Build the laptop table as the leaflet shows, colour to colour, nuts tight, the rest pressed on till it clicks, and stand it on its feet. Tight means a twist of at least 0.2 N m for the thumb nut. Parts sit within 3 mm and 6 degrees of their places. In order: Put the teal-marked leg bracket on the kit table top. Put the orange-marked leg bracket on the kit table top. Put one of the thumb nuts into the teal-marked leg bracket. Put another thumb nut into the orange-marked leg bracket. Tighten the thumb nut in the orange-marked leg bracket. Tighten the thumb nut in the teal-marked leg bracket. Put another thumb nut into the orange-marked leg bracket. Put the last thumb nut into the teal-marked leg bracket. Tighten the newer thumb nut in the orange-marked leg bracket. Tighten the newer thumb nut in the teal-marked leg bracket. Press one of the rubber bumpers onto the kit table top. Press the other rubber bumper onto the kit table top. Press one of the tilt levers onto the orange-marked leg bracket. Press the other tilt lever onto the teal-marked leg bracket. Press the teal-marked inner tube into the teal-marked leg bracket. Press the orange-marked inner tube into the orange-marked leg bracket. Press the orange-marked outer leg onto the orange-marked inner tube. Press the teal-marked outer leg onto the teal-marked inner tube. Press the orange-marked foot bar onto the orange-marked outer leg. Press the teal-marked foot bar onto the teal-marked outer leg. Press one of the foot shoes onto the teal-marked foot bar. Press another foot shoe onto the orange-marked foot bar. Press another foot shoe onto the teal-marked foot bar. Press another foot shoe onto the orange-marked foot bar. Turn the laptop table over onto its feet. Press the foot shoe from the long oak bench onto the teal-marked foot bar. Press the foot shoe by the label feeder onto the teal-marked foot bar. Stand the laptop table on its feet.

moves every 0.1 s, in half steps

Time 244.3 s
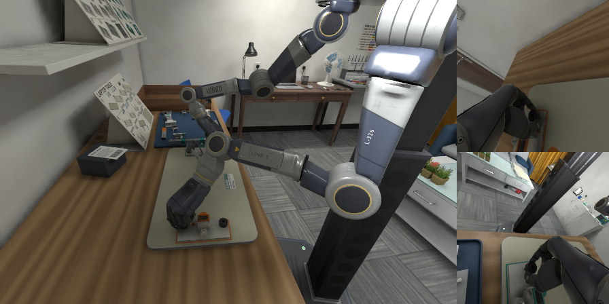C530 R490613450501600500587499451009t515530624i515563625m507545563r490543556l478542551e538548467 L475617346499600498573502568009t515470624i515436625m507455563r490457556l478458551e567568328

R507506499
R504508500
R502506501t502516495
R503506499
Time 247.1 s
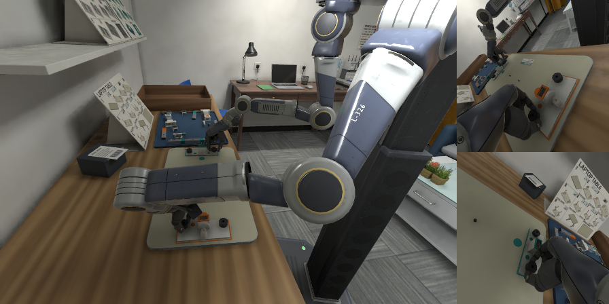C530 R491617450500600500401500513009t515530624i515565625m507545563r490543556l478542551e594568437 L476617345501600500457501410009t516470624i516436625m507455563r490457556l478458551e534550310

R503500499501570498500t501506499i501491498 L499500502500574500500t499489497i501512497
R503500502502544501500t500502499i500497499 L501500503502546501500t500496499i500504499
Rt500499500i500501500 L501500503t500501500i500499500
Rt500498500i500502500 L501500503499504502500t499502500i500498500
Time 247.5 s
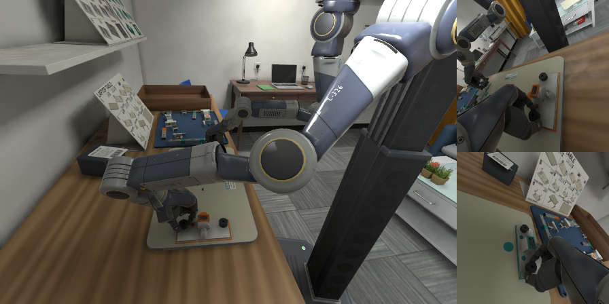C530 R491617450500600500411500545011t516529624i515566625m507545563r490543556l478542551e594568437 L476617345501600501428501430011t517471624i516435625m507455563r490457556l478458551e524544314

Rt500497500i500503500 Lt499503500i500497500
Rt500496500i500503500
Ri500503500 Lt499502500
Rt500498500i500501500m500499503r500499502l500499501
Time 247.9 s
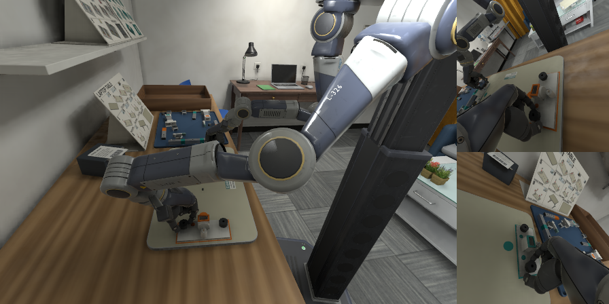C530 R491617450500600500411500545016t515526624i515570626m507545563r490543556l478542551e594568437 L476617345500600500428500431015t516474624i516432625m507455563r490457556l478458551e524544314

R503498499500494500500m500500506r500497503l501497503 L503496499500494500500t500502500m500501505r500501504l500501501
R503494499500468500500t500499500m500500506r500498506l500498504 L504492500500466500500t500502500i500499500m500501506l501502505e524512477
R502488501500440500500m500500506r500499504l501498504 L503490502500438500500m500500506r500503504l500501504
R502486501500428500500m500499505l501500505 L504486500500426500500i499499500m500500506r500501505l500501503
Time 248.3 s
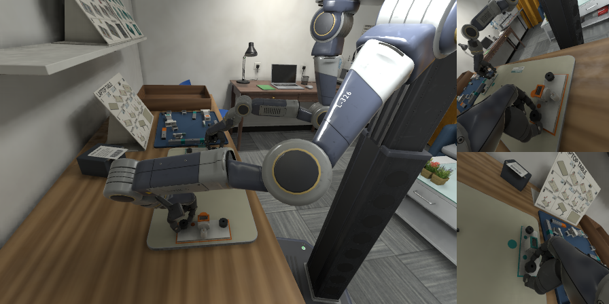C530 R491616450501600500402501522017t515525624i515570626m507544570r490540561l478539555e594567436 L476616345500600500447500415017t516476624i516431625m507456569r490459560l478460555e530548310

R501486503500422500500t500499500r500500502 L503486499500420500500m499500505r500501505l501502503
R501488503500418500500r500500502l500500503 L502488501500416500500i500499500r500499503
R501492503500412500500m499500501r500500502 L501492503500410500500m500500502r500500502l501501502
R502498501498400499500r500500502l500500501 L503496504500398500500m500500501l500500501
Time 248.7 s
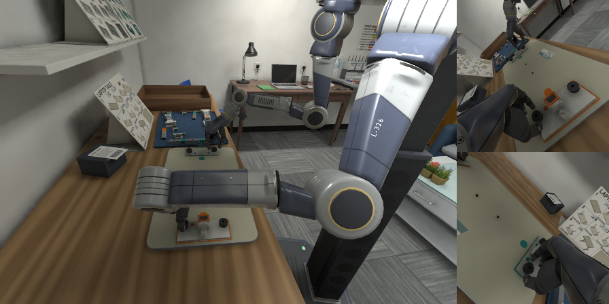C530 R491614450501600501405501469017t515524624i515570626m507543573r490540563l479539559e587568442 L476614345501600500501500400018t515476624i515430625m506457573r490459565l479462557e550559310

R502500501498392499500r500500502 L503498504499390502500e610552566
R503498502498388499500r500500502 L501498503499386502500l500499501
R503498502498392499500 L501498503500390500500
R502500501498402499500 L502498501500400500500l500499501
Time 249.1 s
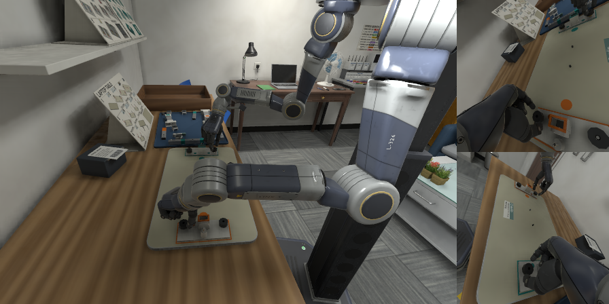C530 R491613450500600501459501409018t515524624i515570626m506543574r490540566l479539559e570565460 L476613345500600501576501435018t515476624i516430625m506457574r490460566l479461559e572568329

R503500499500410500500 L502500501498408499500
R503500499500418500500 L503504499498416499500
R503504499501426498500 L504506500497424501500
R503504499501430498500 L503508502498430499500
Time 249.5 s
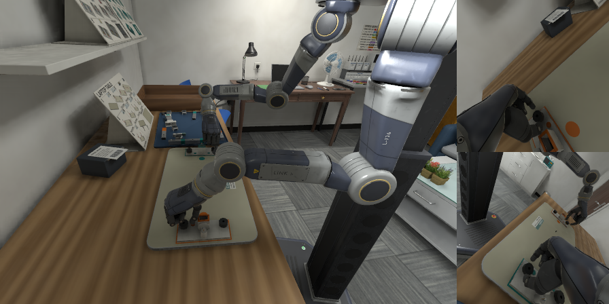C530 R491614450500600500531501405018t515524624i515570626m506543574r490540566l479539559e554557469 L476614345500600501600500506018t516476624i516430625m506457574r490460566l479461559e580568340

R502504501500430500500 L503508504498430499500
R502508501500432500500 L503512502498428499500
R503510499500432500500 L503512499498428499500
R501508498500442500500t500504500i500494500 L501510498500440500500t499496500i499504500e428492444
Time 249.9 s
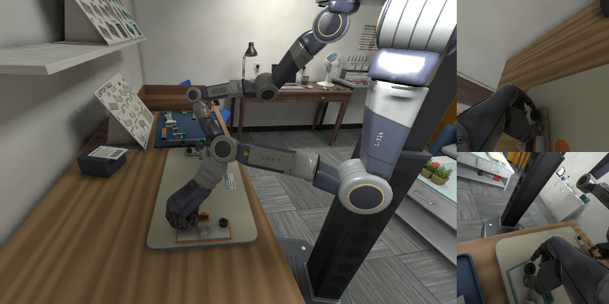C530 R491616450500600500576500434018t515524624i515570626m506543574r490540566l479539559e542550469 L476616346500600500582500557017t516475624i516430625m506457574r490460566l479461559e572568331

R501502498500470500500 L499502497499468502500
R502500501500492500500t500504500i500494500 L503500499500490500500t500496500i500504500
Rt500504500 Lt500499500i500501500
R504498500t500504499i500494498r500500499 Lt501495499i501505499m500500499
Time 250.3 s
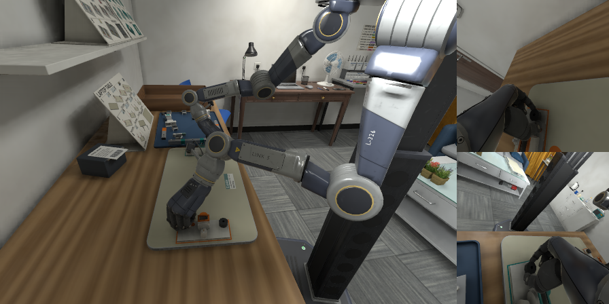C530 R491616450500600500584500446012t515527624i515565626m506543574r490540566l479539559e539549468 L476616346499600500573501568013t515472624i515433625m506457574r490460566l479461559e567567328

Rt502511497i502488496m500500498r500500497l500500498 Lt501489497i502512497m500500497r500500497l500500497
R503500499500512500500t502515496i502485495m500500497l501500497 L501500498501512498500t501492498i502510498l501500497
R503500499500540500500t502516495i502485495m500500497r500500497 L503500499501540498500t501492498i501509498m500500497r500500497
R503500499500564500500t502517495i502484495m500500497r500500497l501501498 L504500500500564500500t500494499i500506499m500500497r500500497l501499498
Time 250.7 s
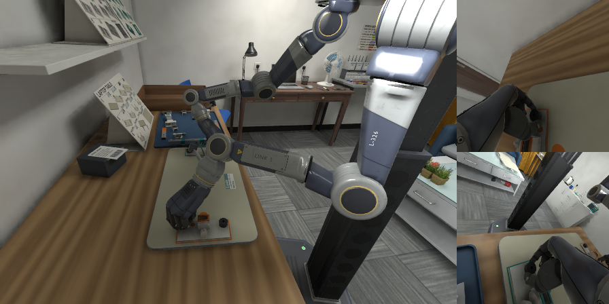C530 R491617450500600500579500439010t515528624i515563625m506543571r490540563l479539557e542550468 L476617345501600500579499562010t516471624i516435625m506457571r490460563l479461557e571568330

R503500499499572502500m500500497r500500497l500500498 L503500502501572503500t499492498i500507498m500500497l501499498
R503500499499572502500m500500497r500500497l500500498 L502500501501572503500t499491498i501510497m500500497r500500497l500500498
R503500499500572500500m500500497r500500497l500500498e558532498 L503500499500572500500t500490497i502512496m500500497r500500497l500500498
R503500499501572498500t503515496i502485495m500500497l500501498 L501500498500574500500t500487496i502515495m500500497l500500498
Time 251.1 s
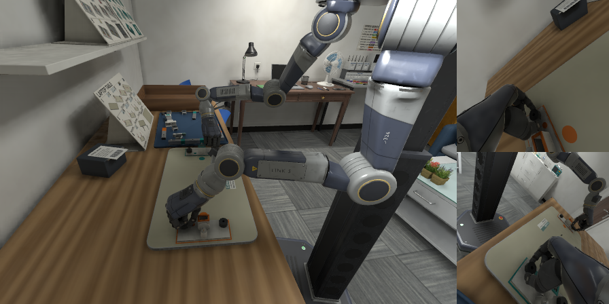C530 R491617450500600500536500407009t514528624i515563625m506543568r490540560l479540554e554558469 L476617345500600500599500513009t516470624i515435625m506456567r491460560l479460554e580568340

R503500499502578501500i502486495m500500497r500501498l500501498 L503500499501580503500t500489497i502513497m500500497r500499498l500499498
R503500499502586501500 L503500499501586503500t500490497i502510497
R503500499500592500500t503514496i502487496m500501498r500501498l500501498 L502500501500592500500t500488496i502513496m500499498r499499498l500499499
R503500499500602500500t503515496i502485496r499501499 L502502501500604500500t500486496i502515496r499499499l500499499e426482390
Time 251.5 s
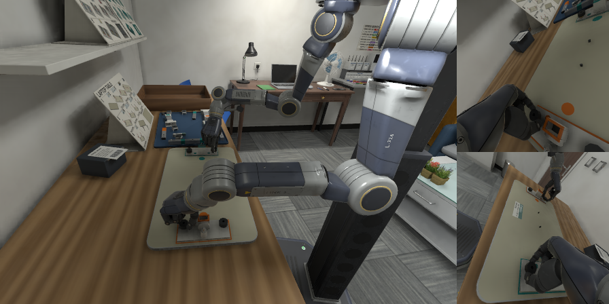C530 R491617450500600500465500406009t514529624i515563625m506544564r490541557l478541552e571566460 L476617345500600500583500444009t516470624i515436625m506456564r490459557l479459552e573568330

R503500499502612501500 L503502499502614501500t500485495i502515495m500499499
R503502499502616501500t503514496m500501499r499502499 L504500497503616499500i502514496r500498499
R503502499502610501500t503512497i502486496 L503500499501610498500
R504500500502596501500t503509498i502488496 L502500501500596500500t500486496i503516495
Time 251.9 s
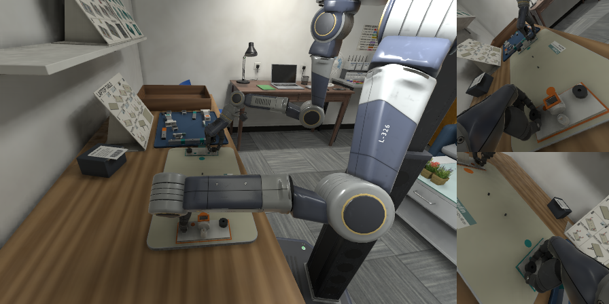C530 R491617450500600500406500466010t515529624i515564626m506545563r490543556l478541551e588568442 L476617345500600500511500401009t516469623i515435625m506455563r490457556l478458551e550558309

R504500500502584501500t502508498i501489497 L503500502502584501500
R504502500501578498500t502506498i502490497 L503500502500578500500
R504500497501574498500t501507498 L503500502500576500500t500488497i502513496
R504502497503574499500i502489497 L503500502500576500500t499493499i501508498
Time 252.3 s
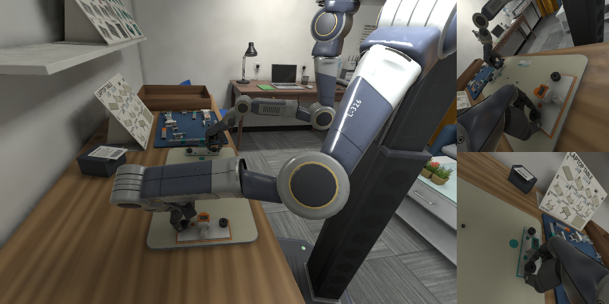C530 R491617450501600499402501520010t516529624i515564626m506545563r489543556l478541551e594568437 L476617345500600500457500410009t516470624i516436625m506455563r490457556l478458551e532548309

R504500497502562501500t500505499i500493498 L502500501500562500500t500496499i501505499
R503500499502532501500t501501500i500499500 L502500501500532500500t500499500i500501500
R503500499t501499500i500501500 Lt500500499i500499500
Rt500498500i500503500 Lt500502500i500497500
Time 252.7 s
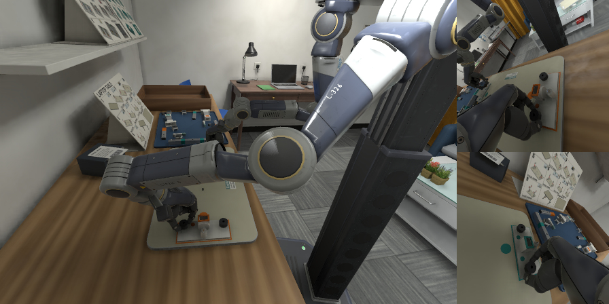C530 R491617450500600500415500553012t516528624i515565626m506545563r489543556l478541551e593568440 L476617345500600501428501431011t516471624i515435625m506455563r490457556l478458551e524544313

R503500499500500500500t500496500i500503500 Lt500502500i500497500
Rt500497500i500503500
Rt500499500
Rt500499500i500502500m500499504r500498503l500500502 Lt500502500m500501505r500502504l501502502
